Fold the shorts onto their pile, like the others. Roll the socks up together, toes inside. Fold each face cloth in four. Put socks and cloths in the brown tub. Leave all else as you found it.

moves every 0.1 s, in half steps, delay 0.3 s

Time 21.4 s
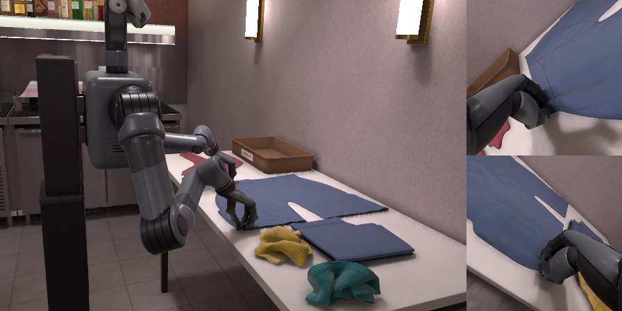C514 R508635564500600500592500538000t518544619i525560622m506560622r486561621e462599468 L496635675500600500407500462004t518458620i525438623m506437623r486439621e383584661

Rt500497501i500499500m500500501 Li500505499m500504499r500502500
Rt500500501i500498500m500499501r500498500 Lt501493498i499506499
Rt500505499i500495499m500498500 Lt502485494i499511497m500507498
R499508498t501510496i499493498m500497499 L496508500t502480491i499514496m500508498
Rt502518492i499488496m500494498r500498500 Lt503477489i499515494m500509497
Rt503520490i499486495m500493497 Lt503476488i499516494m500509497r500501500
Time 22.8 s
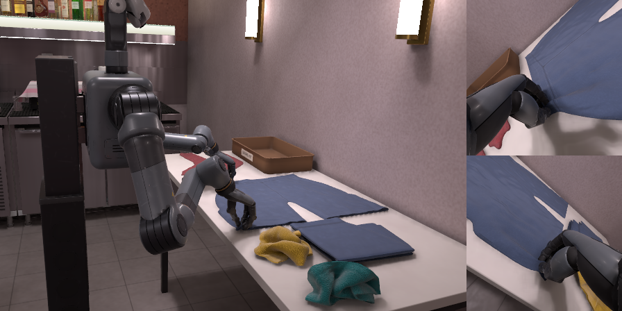C514 R509635565501600500592499538000t517544620i525558624m506557623r487554621e462599468 L496635674501600500407501462002t518458621i525440624m506439624r487444621e383584661

Rr500499500
Rt504525487m500491496
Ri498481492r500498500 Lt503475487r500501500
hold
R499508498 L496508502
R499498498 L498504501
R500486500 L498498501499500503500
R503474501m500490496 L499494503m500510496
R504466503 L501490502
R505464502 L503486501t503474487m500510496
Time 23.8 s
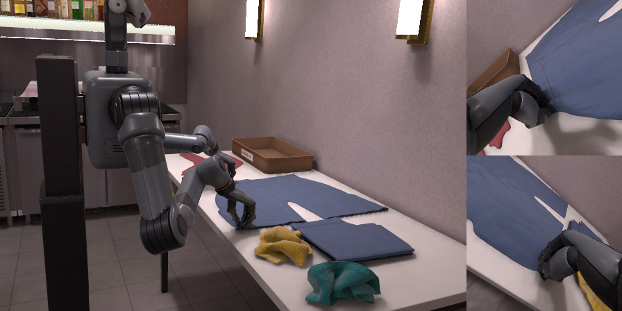C514 R508634564500600500592500538000t517544621i525558624m506557624r487552621e462599468 L496635674500600500407500462002t518458621i525440624m506439624r487445621e383584661

R505462502 L504484503
R508462503498502501500t504526486 L504484503m500510496
R509462504 L504486503
R509460504500500500500 L505486502i498519493r500501500
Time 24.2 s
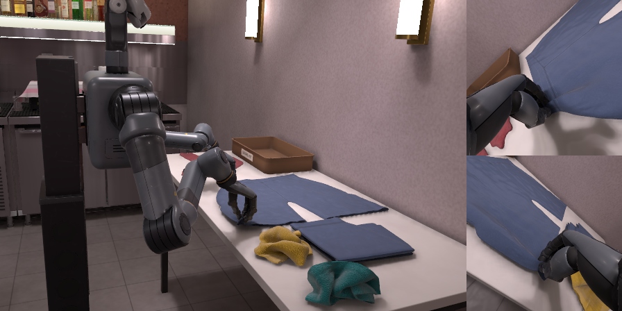C514 R509628565500600500592500538000t517544621i524558624m506556624r487552621e464599470 L496633675499600500407499462002t518459621i525440624m506440624r487445621e383583662

R512456505501500497500 L505484502m500511496
R517452507e529496517 L505482502501500497500
R522450509501500497500e533494521 L505484502503500496500t503473486i498519492
R529448512501500497500e535494525 L505484502r500501500
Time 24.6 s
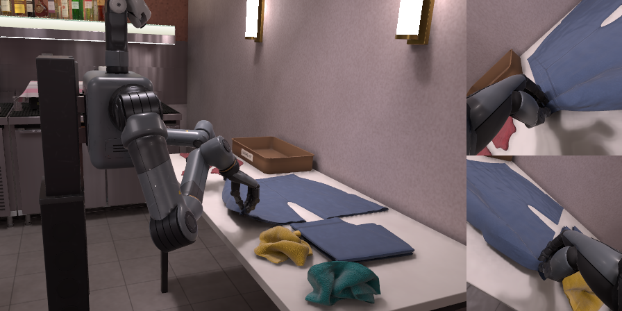C514 R511620566500600499593501538000t517544621i525558624m506556624r487552621e467600473 L497630675499600500407499462002t518458621i525440624m506440624r487445621e384582663

R531448513501500497500 L508484503501500497500t503472486m500511495
R534450514503500496500 L508484503500500496500
R534452514502500495500 L508484503i498520492
R534456514 L506484504503500496500
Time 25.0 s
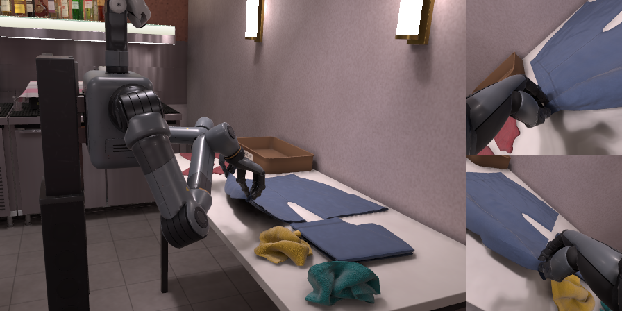C514 R515610567502600500593498537000t517544621i525558624m506556624r487552621e474599478 L498627676501600501407501462002t518459621i525440625m506441625r487446621e384581663

R535458516501500497500 L508486503
R537462515501500497500 L508486503501500497500
R539462516503500496500 L508486503501500497500
R541464515503500496500 L510486502501500497500
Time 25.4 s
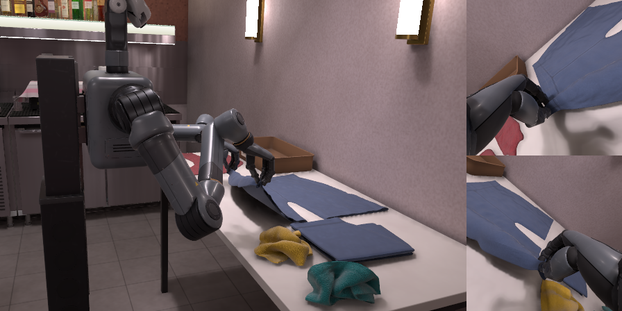C514 R523598571504600501593495537000t517544621i525558624m506556624r487552621e481597484 L500623676504600502408504462002t518459622i525440625m506441625r487447621e385581664

R542464517 L511486504501500497500
R545468518501500497500 L509488504501500497500
R546470520502500495500 L511488504501500497500
R547470519 L511488504501500497500
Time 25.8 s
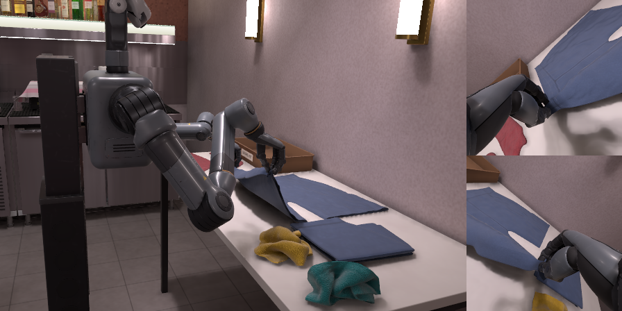C514 R531591574506600502593494537000t517544621i525558624m506556624r487552621e488594491 L502620677505600502408506462002t518459622i525440625m506441625r487447621e386581664

R545472518501500497500 L511488504501500497500
R528484511
hold
hold
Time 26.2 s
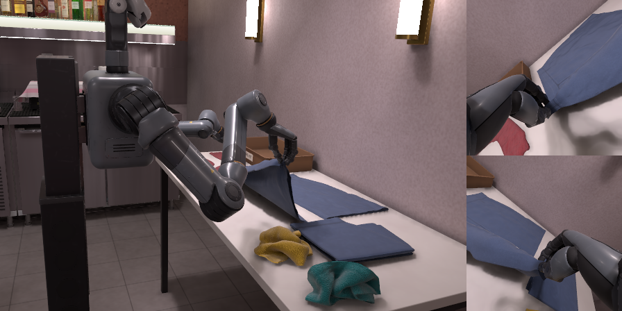C514 R542583579508600503592491538000t517544621i525558624m506556624r487552621e494589497 L505617678508600503408508462002t518459622i525440625m506441625r487447621e388581665

L499498498502500499500
L500500500
hold
hold
